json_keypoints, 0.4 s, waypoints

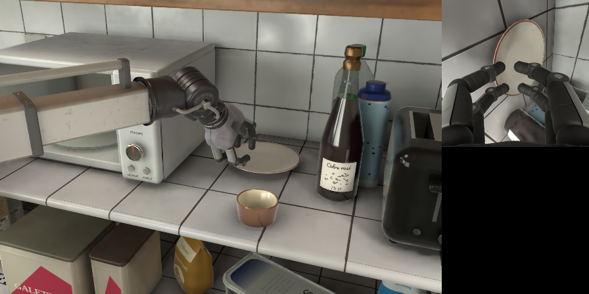R 828 496 68, 46 53 -71, 47 54 70, 11, tips 18 -21 145, 18 6 144, -18 11 144, -18 -18 145. Camera 678 -406 478, 10 91 -41, 99 -11 1
{"arm": {"points": [773.0, 432.7, 154.2, 821.1, 487.5, 57.6, 835.8, 504.3, 79.4], "thumb": [18.5, -21.1, 144.9], "index": [18.4, 6.1, 144.1], "middle": [-18.4, 10.7, 144.0], "ring": [-18.4, -17.8, 144.7]}}

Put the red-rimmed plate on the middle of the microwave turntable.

{"arm": {"points": [773.1, 432.8, 154.2, 823.8, 490.5, 61.5, 833.2, 501.3, 75.5], "thumb": [18.4, -8.0, 140.2], "index": [18.4, -8.9, 136.2], "middle": [-18.4, -4.5, 136.7], "ring": [-18.4, -1.9, 138.1]}}
